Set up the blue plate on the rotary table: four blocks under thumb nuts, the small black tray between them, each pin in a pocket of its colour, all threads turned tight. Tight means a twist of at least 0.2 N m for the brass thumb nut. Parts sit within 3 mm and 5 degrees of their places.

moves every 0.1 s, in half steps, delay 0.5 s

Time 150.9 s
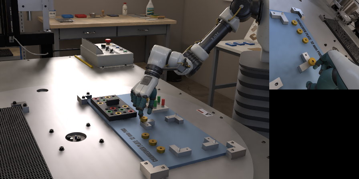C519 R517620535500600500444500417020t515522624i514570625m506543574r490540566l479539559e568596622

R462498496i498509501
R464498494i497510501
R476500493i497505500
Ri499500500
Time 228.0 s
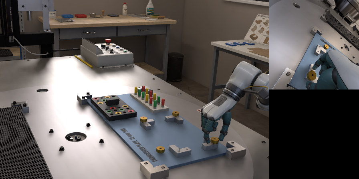C519 R568620488500600500409500458020t515522625i515572625m507543573r490541564l478541557e636608552

R393494473500472502500l501499501
R393494471500472502500
R395496473498472502500
R401498475498472502500
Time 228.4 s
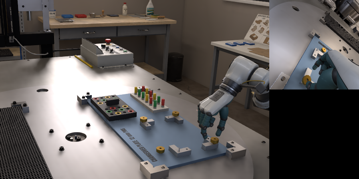C519 R562615487500600500412500453020t515522625i515572625m506543574r490540566l478540559e626604551

R417506480498476502500
R443518485498484502500
R470526493
R490518498500498502500
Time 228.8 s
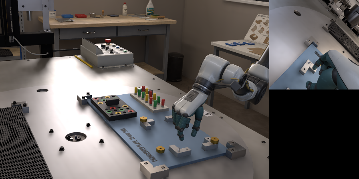C519 R540615481500600501422501437020t515522625i515572625m506543574r490540566l479539560e610594549

hold
hold
hold
R506506502
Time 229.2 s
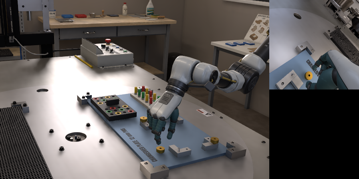C519 R526618478501600500431500427020t515522625i515572625m506543574r490540566l479539560e602584545

R506518502498498500500
R506524502
R504520502
hold
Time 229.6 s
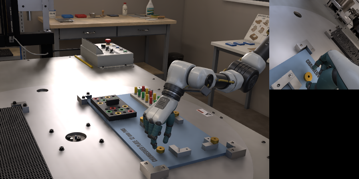C519 R525619477500600500432500427020t515522625i515572625m506543574r490540566l479539560e602584544

R504502500
hold
hold
hold
